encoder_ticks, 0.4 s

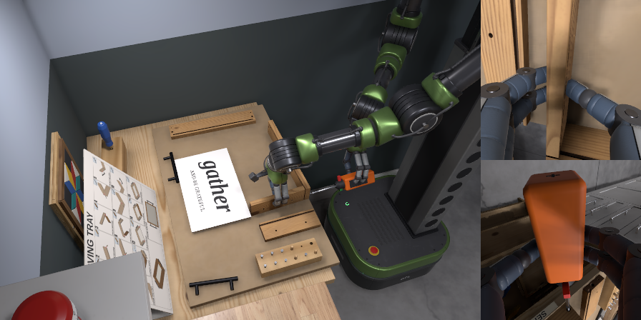R joints -46 -2 91 -8 -84 -39, 375 123 888, 17 61 -77, -4 79 62, 35, tips 0 -26 145, 12 26 146, -12 26 146. L joints -6 34 47 29 -79 91, 651 137 914, 1 20 -98, 0 -98 -20, 8, tips 0 11 142, 12 -15 147, -12 -14 147. Torso joints 784. Base. Camera 940 790 1951, -17 -62 -77, -96 29 -3
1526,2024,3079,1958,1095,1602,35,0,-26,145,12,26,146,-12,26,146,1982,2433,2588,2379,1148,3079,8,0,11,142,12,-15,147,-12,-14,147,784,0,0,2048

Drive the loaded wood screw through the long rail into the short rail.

1533,2032,3075,1953,1097,1601,20,0,9,128,12,-5,133,-12,-5,132,1983,2435,2565,2382,1159,3071,0,0,-18,124,12,16,131,-12,16,131,784,0,0,2048
